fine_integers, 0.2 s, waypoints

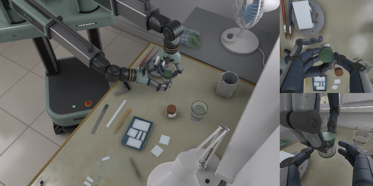R 547 462 80, 12 96 -26, 99 -13 0, 62, tips 0 -41 145, 12 39 146, -12 39 146. L 548 468 117, 0 1 -100, 60 80 1, 31, tips 0 25 145, 12 -23 147, -12 -23 146. Camera 1259 185 1018, -57 12 -81, 22 97 -1
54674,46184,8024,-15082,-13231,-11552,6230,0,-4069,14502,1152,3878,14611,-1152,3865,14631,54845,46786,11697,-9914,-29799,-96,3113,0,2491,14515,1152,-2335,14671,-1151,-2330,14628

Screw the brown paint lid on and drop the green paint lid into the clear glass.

54669,46194,8019,-15082,-13233,-11551,5251,0,-3569,14502,1152,3378,14611,-1151,3365,14631,54838,46805,11719,-9913,-29801,-87,1543,0,-509,13215,1152,166,13771,-1152,-30,13829
